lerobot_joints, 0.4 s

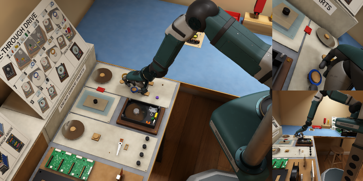R joints -34 63 101 -20 0, 521 335 5, 0 0 -100, 82 57 0, 26, tips 16 18 107, 16 75 107, 6 43 74. Torso joints 740. Base. Camera -340 606 1145, 59 -19 -79, -31 -95 0
{"j1.pos": -34.5, "j2.pos": 62.7, "j3.pos": 100.6, "j4.pos": -20.2, "j5.pos": -0.1, "grip.pos": 27, "thumb_x.pos": 15.9, "thumb_y.pos": 18.4, "thumb_z.pos": 106.5, "index_x.pos": 16.3, "index_y.pos": 75.4, "index_z.pos": 107.2, "middle_x.pos": 6.2, "middle_y.pos": 43.4, "middle_z.pos": 74.3, "t1.pos": 740.4, "forward.pos": 0.0, "left.pos": 0.0, "turn_left.pos": 0.0}

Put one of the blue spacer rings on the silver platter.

{"j1.pos": -34.5, "j2.pos": 62.7, "j3.pos": 100.6, "j4.pos": -20.2, "j5.pos": -0.1, "grip.pos": 18, "thumb_x.pos": 16.9, "thumb_y.pos": 23.4, "thumb_z.pos": 106.5, "index_x.pos": 17.6, "index_y.pos": 66.9, "index_z.pos": 108.1, "middle_x.pos": 5.9, "middle_y.pos": 43.4, "middle_z.pos": 74.5, "t1.pos": 740.4, "forward.pos": 0.2, "left.pos": 0.0, "turn_left.pos": 0.0}
